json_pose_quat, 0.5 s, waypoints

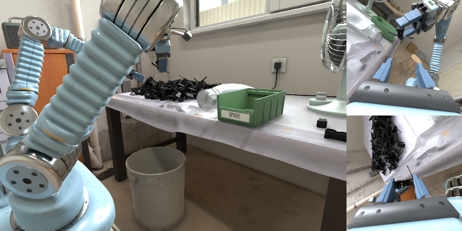R 515 -28 819, 40 57 -72, -35 -63 -69, 47. L 455 81 779, -1 -98 -21, -89 -8 45, 63. Camera 22 -657 817, 63 73 -25, 75 -66 -4
{"right": {"position": [0.515, -0.028, 0.819], "rotation": [0.352, -0.894, 0.245, -0.128], "gripper": 0.047}, "left": {"position": [0.455, 0.081, 0.779], "rotation": [0.539, 0.662, -0.410, 0.322], "gripper": 0.063}}

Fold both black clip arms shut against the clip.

{"right": {"position": [0.508, 0.044, 0.817], "rotation": [0.424, -0.856, 0.288, -0.070], "gripper": 0.038}, "left": {"position": [0.469, 0.045, 0.762], "rotation": [0.572, 0.663, -0.365, 0.317]}}
